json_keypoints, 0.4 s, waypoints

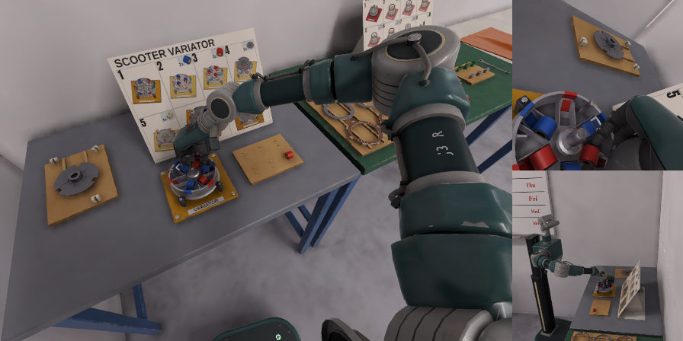R 557 42 66, 1 2 -100, 31 95 2, 13, tips 15 27 125, 15 67 126, 6 43 68, -10 41 61, -21 39 56. Base. Camera 126 -21 555, 59 -15 -80, -25 -97 0
{"arm": {"points": [555.3, 39.5, 186.0, 551.4, 26.0, 65.7, 561.7, 57.3, 66.4], "thumb": [14.8, 27.1, 124.7], "index": [15.5, 66.7, 125.6], "middle": [6.2, 43.3, 68.0], "ring": [-10.0, 41.3, 61.0], "little": [-21.4, 39.1, 55.8]}, "base": [0.0, 0.0, 0.000]}

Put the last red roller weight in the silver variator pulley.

{"arm": {"points": [546.9, 15.6, 231.1, 549.6, 0.5, 110.7, 559.4, 35.3, 112.0], "thumb": [14.8, 24.1, 124.6], "index": [14.5, 68.8, 125.6], "middle": [6.3, 42.1, 72.6], "ring": [-9.9, 39.5, 65.4], "little": [-21.3, 38.9, 59.4]}}
